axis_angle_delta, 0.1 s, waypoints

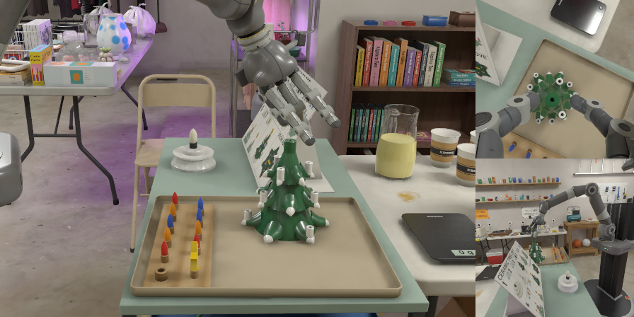R 691 -251 248, 45 -2 -89, 4 -100 4, 41, tips 0 -34 176, 30 123 158, 0 31 178, -30 125 156. Base. Camera 193 -1164 555, 36 86 -36, 92 -38 2

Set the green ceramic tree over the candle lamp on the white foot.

position: 0.0 0.0 0.0; rotation: -0.13 -0.24 -0.96 0.2; gripper: 4.2; thumb: 0.0 0.0 0.0; index: 0.0 0.2 -0.2; middle: 0.0 0.0 0.0; ring: 0.0 0.0 0.0
base: 0.0 0.0 0.0
